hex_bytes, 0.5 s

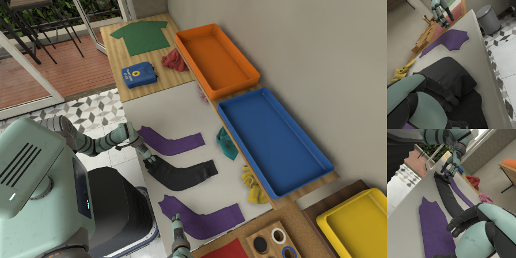R -60 864 36, -3 98 21, -14 -21 97, 40, tips 13 13 104, 17 66 106, 3 65 105. L -222 889 338, 3 100 -2, -81 4 58, 26, tips 13 -20 105, 18 -59 106, 4 -59 106. Base. Camera 1696, 1 86 51, 100 -1 0

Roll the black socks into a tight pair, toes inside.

8008008008008008007F28008008008008008008008008007FC80A8A9800800800AC1800800800800800800800800800800800800
